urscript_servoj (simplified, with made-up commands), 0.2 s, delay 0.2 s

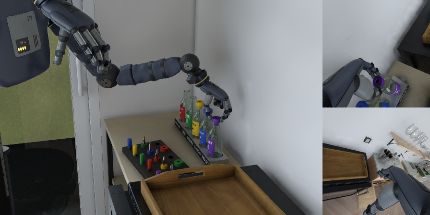R joints -7 133 23 126 101 -51 57, 455 -255 565, 0 0 -100, 100 0 0, 96, tips 15 -12 123, 21 106 124, 4 106 125, -13 107 122, -28 104 102. L joints 19 26 6 83 22 -68 1, 588 435 191, 0 0 -100, -98 -18 0, 26, tips 14 -27 124, 24 -67 125, 6 -69 124, -10 -43 56, -22 -42 51. Torso joints 898. Base. Camera 938 -1048 819, -33 87 -36, 93 36 0
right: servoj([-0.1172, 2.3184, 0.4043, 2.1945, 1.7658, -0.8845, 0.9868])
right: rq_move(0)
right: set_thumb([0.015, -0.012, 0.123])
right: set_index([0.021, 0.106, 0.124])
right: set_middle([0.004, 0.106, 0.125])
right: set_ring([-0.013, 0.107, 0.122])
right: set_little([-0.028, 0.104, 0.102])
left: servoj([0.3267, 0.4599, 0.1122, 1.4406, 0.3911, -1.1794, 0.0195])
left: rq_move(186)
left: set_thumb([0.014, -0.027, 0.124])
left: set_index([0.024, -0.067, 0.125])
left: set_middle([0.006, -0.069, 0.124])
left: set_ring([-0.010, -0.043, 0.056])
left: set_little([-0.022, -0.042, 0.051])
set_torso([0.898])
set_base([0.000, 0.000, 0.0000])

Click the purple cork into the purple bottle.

right: servoj([-0.1172, 2.3187, 0.4040, 2.1949, 1.7649, -0.8839, 0.9874])
left: servoj([0.3284, 0.4633, 0.1121, 1.4504, 0.3926, -1.1965, 0.0229])
left: rq_move(182)
left: set_thumb([0.014, -0.025, 0.124])
left: set_index([0.024, -0.069, 0.125])
left: set_middle([0.006, -0.070, 0.124])
left: set_ring([-0.011, -0.042, 0.057])
left: set_little([-0.021, -0.042, 0.051])
set_base([0.000, 0.000, -0.0004])
